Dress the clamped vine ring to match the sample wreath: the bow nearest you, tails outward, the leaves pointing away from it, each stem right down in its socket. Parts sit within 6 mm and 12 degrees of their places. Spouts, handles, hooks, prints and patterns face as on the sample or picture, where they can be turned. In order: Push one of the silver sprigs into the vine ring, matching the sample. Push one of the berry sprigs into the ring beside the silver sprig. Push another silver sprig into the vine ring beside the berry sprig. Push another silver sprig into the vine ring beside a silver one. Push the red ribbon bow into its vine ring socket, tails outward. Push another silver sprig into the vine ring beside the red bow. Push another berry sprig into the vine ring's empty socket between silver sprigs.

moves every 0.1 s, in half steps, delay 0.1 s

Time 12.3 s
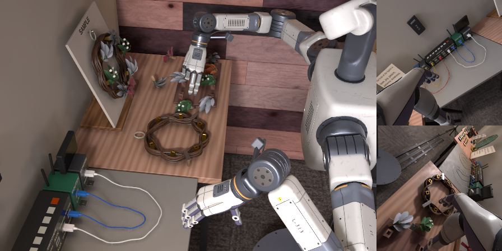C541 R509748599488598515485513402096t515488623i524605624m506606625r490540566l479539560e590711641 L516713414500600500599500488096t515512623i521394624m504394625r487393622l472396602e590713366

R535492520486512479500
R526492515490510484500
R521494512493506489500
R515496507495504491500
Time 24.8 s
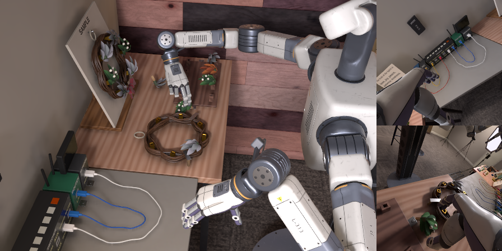C541 R496767599507600501535499406079t514500624i523594625m506593625r490540566l479539560e560718625 L516713414500600500599500488096t515512623i521394624m504394625r487393622l472396602e590713366

R502514501503500500500t501507500i500496500m500495500
R502530501
R504542501t500507500i500496500m500495500
R503542500501500498500t500506500i500495500m500495500
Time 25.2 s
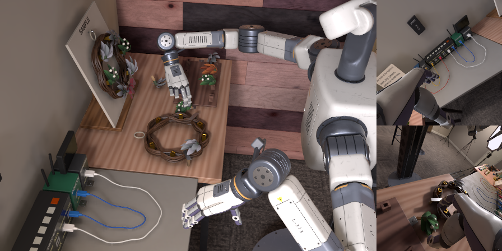C541 R496769599507600502535500406070t515505624i523591625m506590625r490540566l479539560e560718625 L516713414500600500599500488096t515512623i521394624m504394625r487393622l472396602e590713366

R503538500t500506500m500495500
R503532500t500505500i500495500m500495500
R502520501t500504500i500495500m500495500
Rt500504500i500495500m500495500
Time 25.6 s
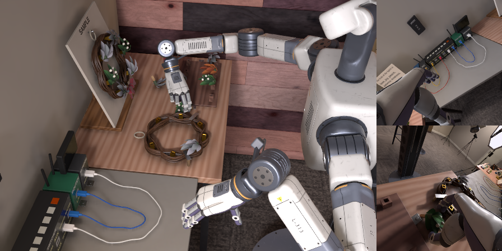C541 R497776599508600503535500406058t515512624i523586625m506584625r490540566l479539560e560721624 L516713414500600500599500488096t515512623i521394624m504394625r487393622l472396602e590713366

R500502500t500504500i500495500m500495500
Rt500499500i500495500m500499500
Rt500503500i500499500m500499500
Rt500508500i500498500m500498500r500501498l500501498
Rt501513499i500497500m500495499r500500497l501500497
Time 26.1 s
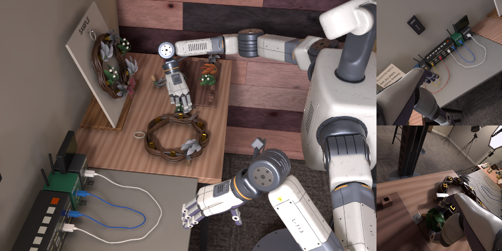C541 R497777599508600503535500406052t515513624i523581626m506580625r490540566l479539560e560722624 L516713413500600500599500488096t515512623i521394624m504394625r487393622l472396602e590713366

Ri500496500l501500497
Rt501512499i500493500m500493499r500500497l501500497
Ri500493499r500500497
Rl500500498
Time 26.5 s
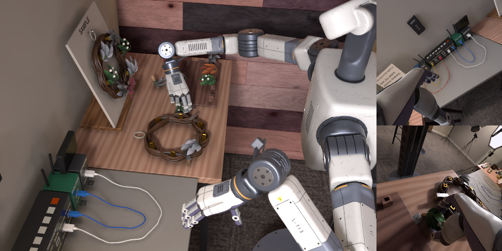C541 R497777599508600503535500406048t515517624i524580626m507579625r491540562l480539556e560722624 L516713414500600500599500488096t515512623i521394624m504394625r487393622l472396602e590713366

R500486500r500500497l500500498
R500460500
R495432481501506506500r499501497l500501498e509470517
R491416447504518514500
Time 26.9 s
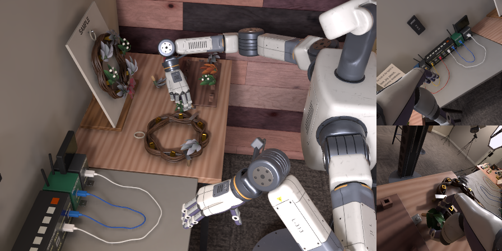C541 R497773599508600503535500406046t515517625i524579625m507577625r491540559l479539554e561721624 L516713414500600500599500488096t515512623i521394624m504394625r487393622l472396602e590713366

R488424406509530525500
R484446372508540535500t500512498i499493500m500493499r500501499l500501499
R479468353507546539500
R476484346503548541500
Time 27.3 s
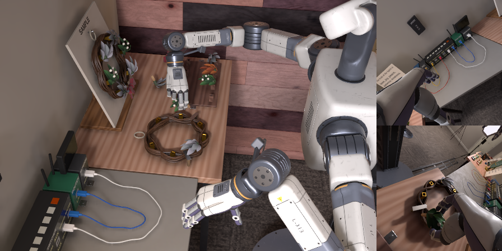C541 R494761581492599508515509402045t515518624i524578625m507577625r490541557l478541552e565717628 L516713414500600500599500488096t515512623i521394624m504394625r487393622l472396602e590713366

R476492343499546543500r500501499l500501499e489512489
R477496342498546544500
R478498350496542543500
R480502361493538541500
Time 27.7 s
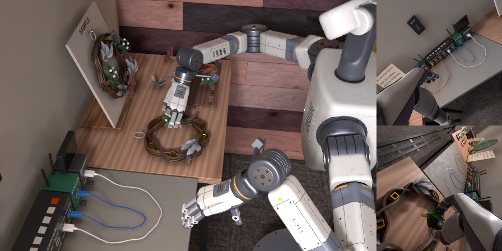C541 R489759553470594516482511402044t515518624i523578626m507576625r490542556l478542551e563719627 L516713414500600500599500488096t515512623i521394624m504394625r487393622l472396602e590713366

R481512388492528532500
R488520419494520523500
R491520450497510513500
hold
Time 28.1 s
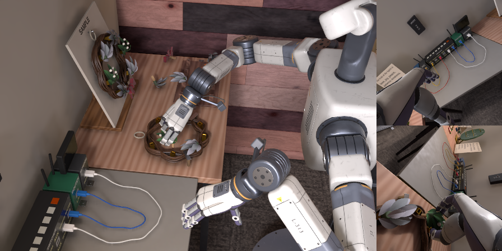C541 R485761534456588519464502407043t515519624i523577626m507576625r490542556l478542551e556726618 L516713413500600500599500488096t515512623i521394624m504394625r487393622l472396602e590713366

hold
R500502500499500502500
hold
hold
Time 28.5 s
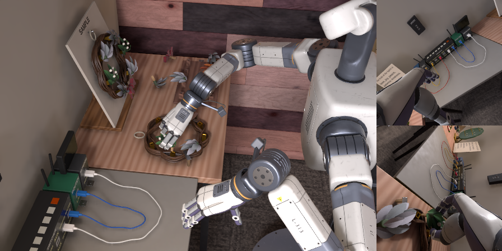C541 R485761532454587518464501407043t515519624i523577626m507576625r490542556l478542551e555728616 L516713414500600500599500488096t515512623i521394624m504394625r487393622l472396602e590713366

Rt502515497i500493499m499493498r500501500
R500506500501498498500t503526493i499487497m499487496r500501501l501499501
R500510503t504536488i499482496m499482494
R499514502501496498500i498482496r499500500
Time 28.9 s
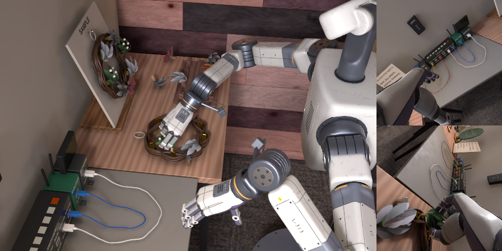C541 R485762532454587518464501407041t516520624i523577625m506575625r490543557l478541552e555728616 L516713414500600500599500488096t515512623i521394624m504394625r487393622l472396602e590713366

R499514502t503536488i498480496m499481494l500501499
R503514500
R504512498500502500500
R506512499
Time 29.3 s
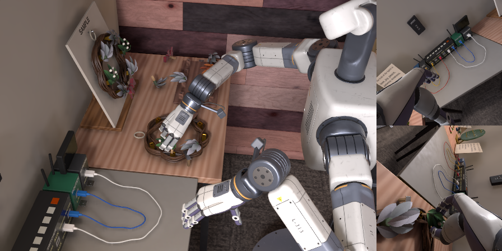C541 R485765532454587518466502406037t515522624i523575625m506573625r490543556l478542551e556729616 L516713414500600500599500488096t515512623i521394624m504394625r487393622l472396602e590713366

R506514499
R506518499501502498500
R506520499501504498500
R506522499
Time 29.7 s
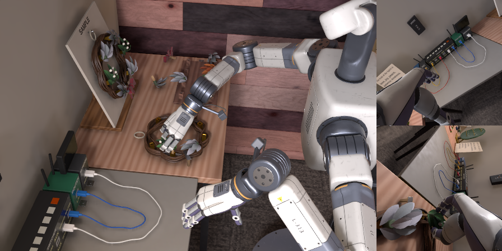C541 R485766532454587519464501407037t513522624i523574625m505573625r489542556l478542551e556730616 L516713414500600500599500488096t515512623i521394624m504394625r487393622l472396602e590713366

R508524499501504498500
R510526500t508534488i499483496r500501499
R511528499
R510530500501502496500t511534488
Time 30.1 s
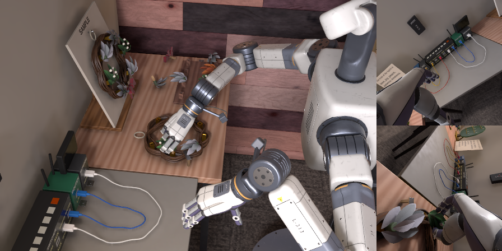C541 R486767532454586520462501407036t510523623i522574625m505574625r490543556l478542551e557731616 L516713413500600500599500488096t515512623i521394624m504394625r487393622l472396602e590713366

R510532500t508534488m501483494
R509534502
R510534500
R509534502
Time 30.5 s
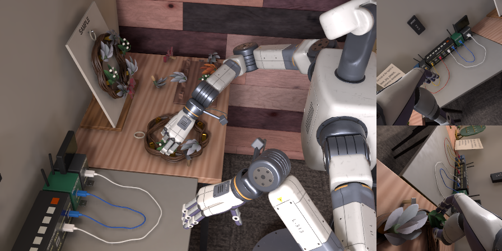C541 R486769532454586520461501408036t509523623i522574625m506574625r490543556l478542551e557732615 L516713413500600500599500488096t515512623i521394624m504394625r487393622l472396602e590713366

R509534502
R510534503
R512534501
R512534501501502496500
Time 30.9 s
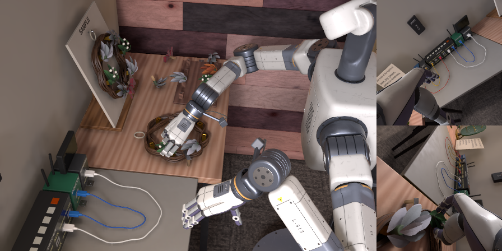C541 R486771532454586520461500408036t507524623i522574625m506575625r490543556l478542551e558733615 L516713413500600500599500488096t515512623i521394624m504394625r487393622l472396602e590713366

hold
R512532501502500494500
hold
hold
R506514502t509527492i500487497m500485496
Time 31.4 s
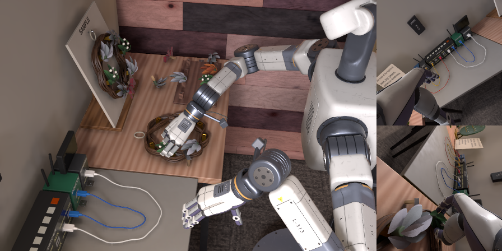C541 R486771532453586520460500408036t506524623i522574625m506575625r490543556l478542551e558734615 L516713413500600500599500488096t515512623i521394624m504394625r487393622l472396602e590713366

R500498500t504511498i500495499m500494499
R500496500t500499500i500501500m500501500
Rt499497500i500503500m500503500
R502498501t499497500i499504500m500504500
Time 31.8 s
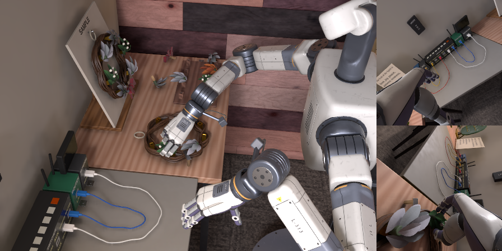C541 R486771532455587520461501408041t507521623i522576625m506577625r490543556l478542551e557733615 L516713414500600500599500488096t515512623i521394624m504394625r487393622l472396602e590713366

Rt503483500i500515500m500515500r500499502l500499501
Rt507475500i501523499m501523499r500498506l501498505
Rt507482501i502515500m501515500r500498504l500498504
Rt505493500i501503500m501503500r500499507l501498506
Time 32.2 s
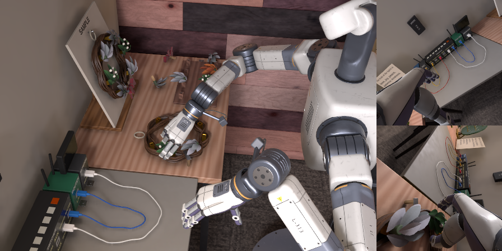C541 R486770532456587521461502408079t511502624i523595625m506595625r490542559l478540554e557733615 L516713414500600500599500488096t515512623i521394624m504394625r487393622l472396602e590713366

Rr500499505
R500486500t501502500i500497500m500497500l501499504
R500462500
R499434517r500500501l500500501
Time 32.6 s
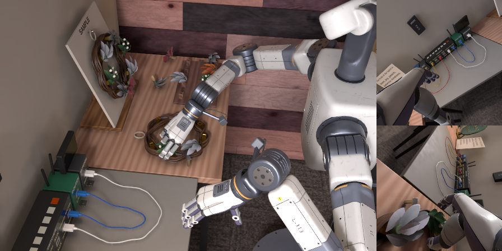C541 R486769532455587521461502408079t515499624i523593625m507594625r490540565l479539559e557733615 L516713414500600500599500488096t515512623i521394624m504394625r487393622l472396602e590713366

R503414548499496494500
R506418589499494492500
R510440626497492490500
R513472645496492489500
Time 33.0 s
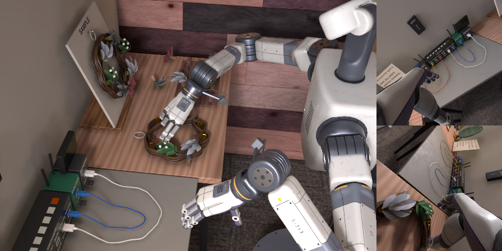C541 R487755542458588519463503407079t515500624i523593625m507594625r490540566l478539559e558725621 L516713413500600500599500488096t515512623i521394624m504394625r487393622l472396602e590713366

R512492652496492489500e594456574
R512502652496492489500
R511506654497492490500
R512508652497492490500
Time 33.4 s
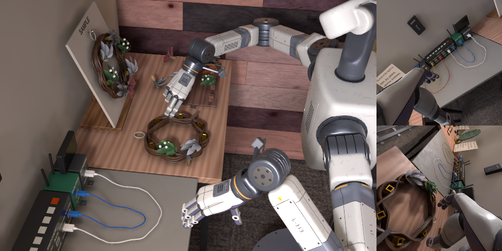C541 R489753570462591515468502405079t515500624i523593625m507594625r490540566l478539559e575716634 L516713414500600500599500488096t515512623i521394624m504394625r487393622l472396602e590713366

R512510655496492489500
R514510654496492489500
R512510652495492491500
R511510651496492492500
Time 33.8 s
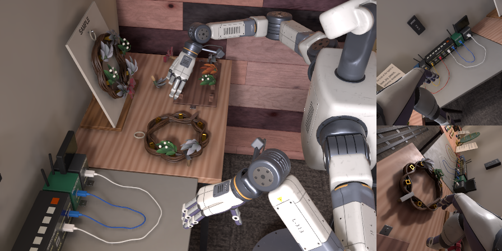C541 R492755598468594510473502404079t515500624i523593625m507594625r490540566l478539559e587712640 L516713414500600500599500488096t515512623i521394624m504394625r487393622l472396602e590713366

R511512651497490490500
R511516641497490490500e491496498
R509518630498492493500e480496497
R508522603499496494500
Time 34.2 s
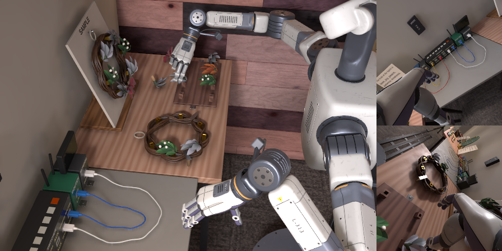C541 R494757626473596506479500402079t515500624i523593625m507594625r490540566l478539559e589712641 L516713414500600500599500488096t515512623i521394624m504394625r487393622l472396602e590713366

R504526572501498496500
R502524542
R499514520
R499506507500500500500
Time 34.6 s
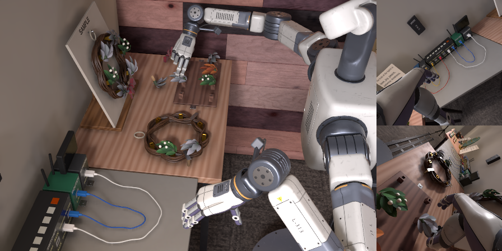C541 R495761638475597505481500402079t515500624i523593625m507594625r490540566l478539559e586712640 L516713414500600500599500488096t515512623i521394624m504394625r487393622l472396602e590713366

R500500500
hold
R498502499t500506500i500494500m500495500
R496514502
R493528502t500506500i500494500m500495500
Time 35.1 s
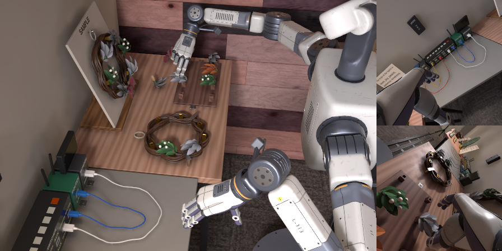C541 R495761639474597505481500402077t515501624i523592625m507593625r490540566l478539559e586713640 L516713414500600500599500488096t515512623i521394624m504394625r487393622l472396602e590713366

R490538503t500506500i500495500m500495500
R490540503t500506500i500495500m500495500
R492538501t500505500i500495500m500495500
R494530501t500505500i500495500m500495500
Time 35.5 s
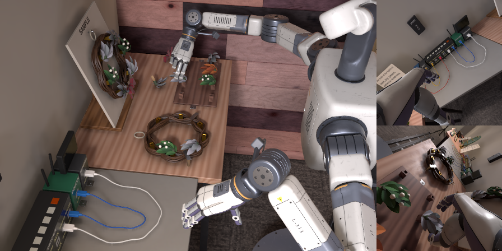C541 R493767639474597505481500402061t515509624i523584625m506586625r490540566l478539559e583715639 L516713414500600500599500488096t515512623i521394624m504394625r487393622l472396602e590713366

R496518499t500504500i500495500m500495500
R497508500t500504500i500495500m500495500
Rt500499500i501500500m500495500
Ri500501500m500495500
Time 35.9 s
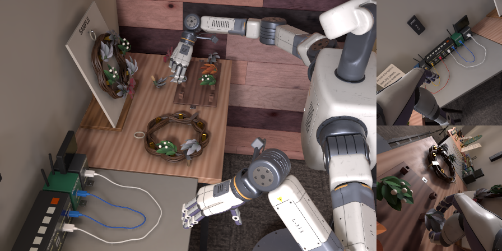C541 R493771639474597505481500402052t515513624i523580625m506580625r490540566l478539559e582717638 L516713414500600500599500488096t515512623i521394624m504394625r487393622l472396602e590713366

Rt501504500i500498500m500499500
Rt501510500i500496500m500498500r500500498l500501498
Rt501513499i500494500m500496499r500500497l501500497
Rt500511499m500494498l501501497
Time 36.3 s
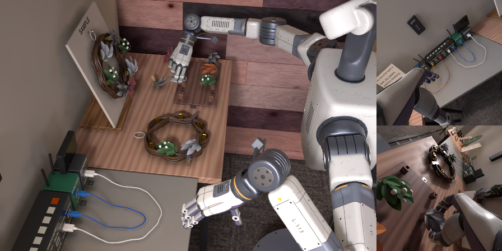C541 R492771639474597505481500402051t515513624i524579625m506579625r490540565l478539559e582717638 L516713413500600500599500488096t515512623i521394624m504394625r487393622l472396602e590713366

Rt500511499i499492499m500492498r500500497l501501497
Rr500500497
Rl500500498
R500488500r500500497l500500498
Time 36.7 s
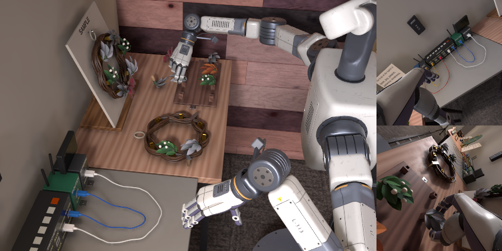C541 R492771639474597505481500402047t515515624i524577625m507577625r490541561l479540555e582717638 L516713413500600500599500488096t515512623i521394624m504394625r487393622l472396602e590713366

R500462500
R491442475498508499500m500496499r500501497l500501498
R481440431498520499500
R470456387498534496500e520482511
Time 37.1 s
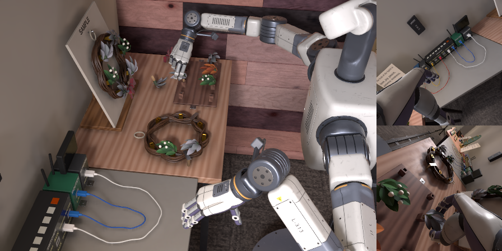C541 R492766639475597505479500402045t514516624i523576625m507576625r490541559l478540553e583715638 L516713414500600500599500488096t515512623i521394624m504394625r487393622l472396602e590713366

R465472363498542496500t502512498i500494499m499494499r500501498l500501499
R461484352498546496500
R461490352500548497500
R460492351498550499500
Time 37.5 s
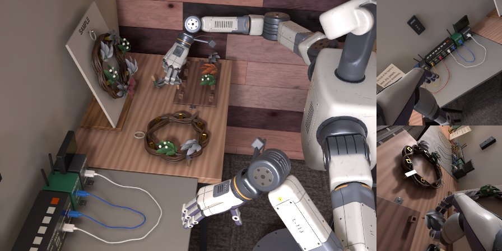C541 R486760616479597510456500410044t515517624i524576625m506575625r490542556l478542551e585713639 L516713413500600500599500488096t515512623i521394624m504394625r487393622l472396602e590713366

R460492351498550499500
R460494351500548500500
R461494349500548500500e413512452
R460494351502550501500
